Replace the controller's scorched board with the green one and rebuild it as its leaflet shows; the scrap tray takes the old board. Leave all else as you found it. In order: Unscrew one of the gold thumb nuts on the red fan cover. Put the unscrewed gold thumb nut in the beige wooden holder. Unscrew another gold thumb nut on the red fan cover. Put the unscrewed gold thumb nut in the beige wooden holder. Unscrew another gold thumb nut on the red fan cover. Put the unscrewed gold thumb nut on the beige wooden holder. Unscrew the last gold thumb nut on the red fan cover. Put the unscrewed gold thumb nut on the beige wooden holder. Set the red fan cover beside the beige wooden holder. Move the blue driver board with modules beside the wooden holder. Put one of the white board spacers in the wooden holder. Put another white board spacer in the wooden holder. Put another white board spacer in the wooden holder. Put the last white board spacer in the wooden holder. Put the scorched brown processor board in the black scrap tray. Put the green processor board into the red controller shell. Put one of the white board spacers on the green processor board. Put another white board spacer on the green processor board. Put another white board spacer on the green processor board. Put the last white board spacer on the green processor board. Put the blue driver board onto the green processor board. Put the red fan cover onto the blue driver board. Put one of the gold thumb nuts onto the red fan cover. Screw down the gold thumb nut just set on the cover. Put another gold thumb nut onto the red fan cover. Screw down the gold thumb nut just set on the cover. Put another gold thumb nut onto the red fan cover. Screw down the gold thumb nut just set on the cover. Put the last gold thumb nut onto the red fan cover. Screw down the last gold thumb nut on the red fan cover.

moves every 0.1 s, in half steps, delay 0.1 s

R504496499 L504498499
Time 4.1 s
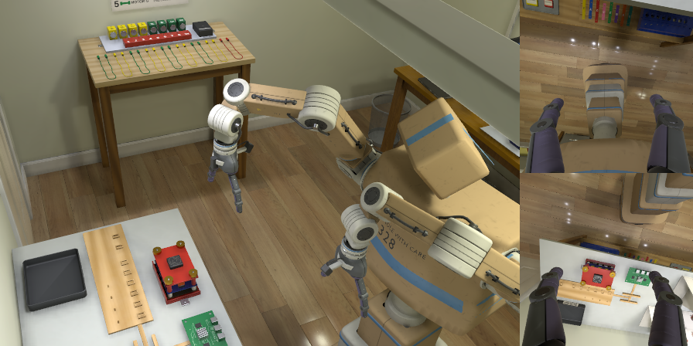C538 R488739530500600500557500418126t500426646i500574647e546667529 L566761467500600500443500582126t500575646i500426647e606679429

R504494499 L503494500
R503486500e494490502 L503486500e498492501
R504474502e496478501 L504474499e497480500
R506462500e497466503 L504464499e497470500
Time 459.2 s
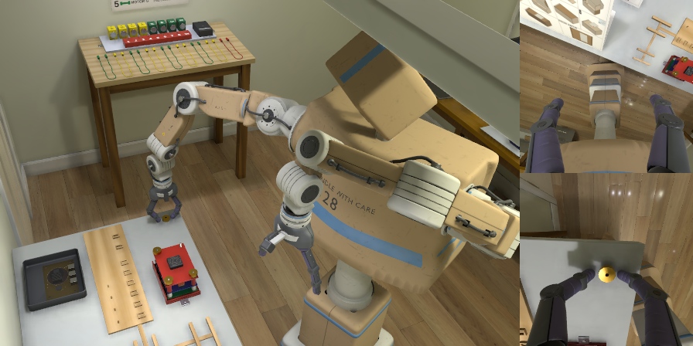C538 R436812581500600500591500541027t500477646i500521647e465692576 L527713441500600500426500567126t500575646i500426647e574634414

Rt500504500i500494499
Rt500504500i500494499
Rt500504500i500494500
Rt500502499i500496499
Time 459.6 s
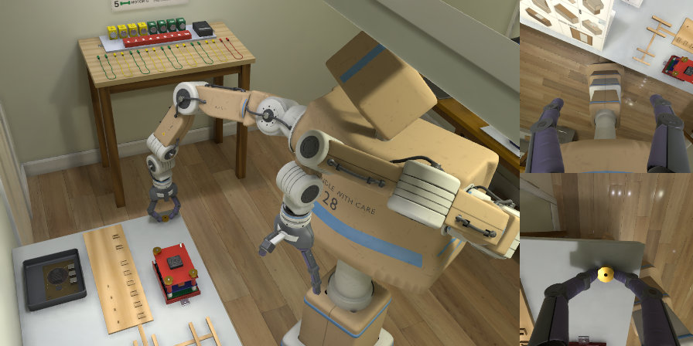C538 R436812581500600500591500541021t500480646i500518647e465692576 L527713441500600500426500567126t500575646i500426647e574634414

Rt500506498i500490496
Rt500510496i500484493
Rt500511496
R503494500t500512496i500484494
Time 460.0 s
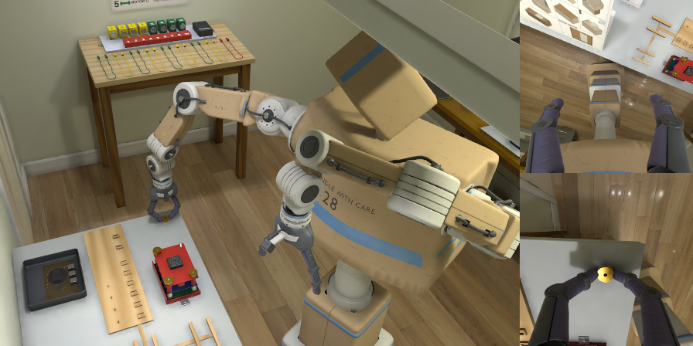C538 R436812581500600500591500541019t500481646i500516646e465692576 L527713441500600500426500567126t500575646i500426647e574634414

R504482499498500501500
R506468495498498501500
R511462479500480500500
R518462460499456498500
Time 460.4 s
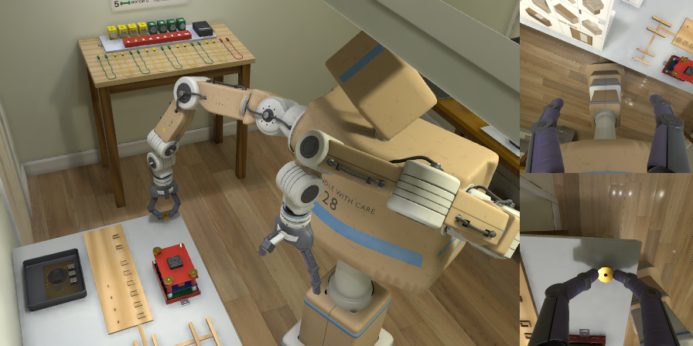C538 R437807579500600500588500547019t500481646i500516646e466687579 L527713441500600500426500567126t500575646i500426647e574634414

R525458441499436498500
R532452427500424500500
R535448421500416500500
R536446420499414498500
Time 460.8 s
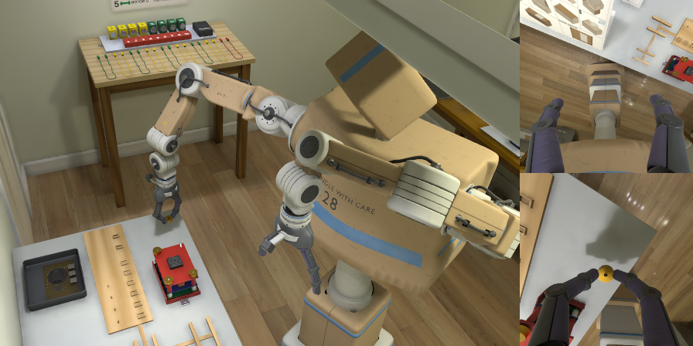C538 R443797563500600500550500587019t500481646i500516646e467680581 L527713441500600500426500567126t500575646i500426647e574634414

R535446419499416498500
R534448417499414498500
R535462419502416499500
R538474416502418499500
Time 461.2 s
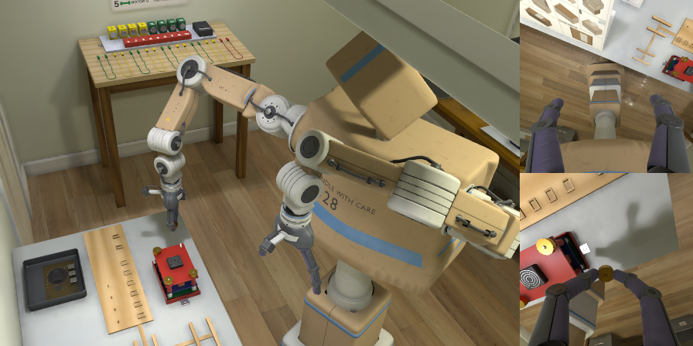C538 R450787545500600500487500599019t500481646i500516646e466679581 L527713441500600500426500567126t500575646i500426647e574634414

R530486428499432498500
R525496446499450498500
R515500471500474500500
hold
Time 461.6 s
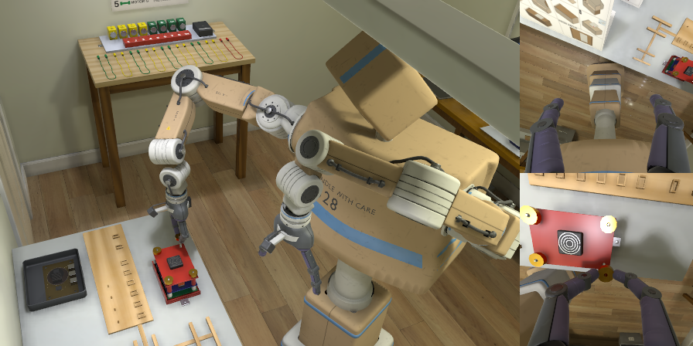C538 R455786534500600500450500587019t500481646i500516646e463684576 L527713441500600500426500567126t500575646i500426647e574634414

hold
hold
R503498500
R504504502
R504508502
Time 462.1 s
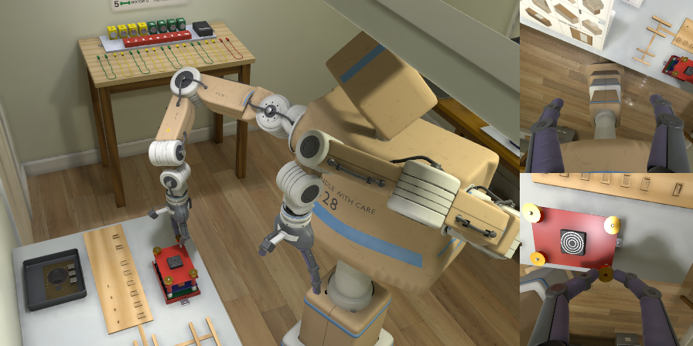C538 R455787534500600500450500587019t500481646i500516646e463684576 L527713441500600500426500567126t500575646i500426647e574634414

R504508502
R504506502
R506506500
R504508499
